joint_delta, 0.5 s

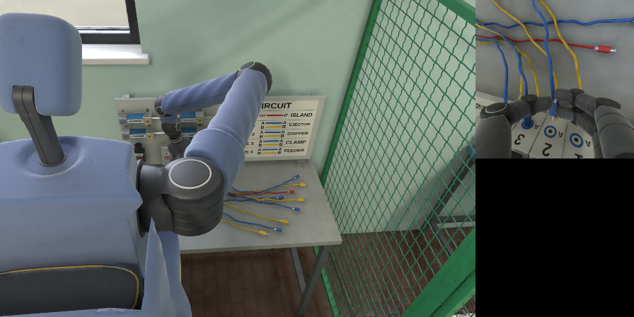R joints 89 25 -121 89 -68 -14 63, 810 -212 116, 12 -24 -96, -4 97 -25, 3, tips 0 -15 159, 15 8 162, -15 12 161. Torso joints 914. Base. Camera -428 -253 1289, 73 -11 -68, -11 -99 5

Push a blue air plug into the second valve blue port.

R496485509442498529471497t500514492i500487491m500487493 B500500500
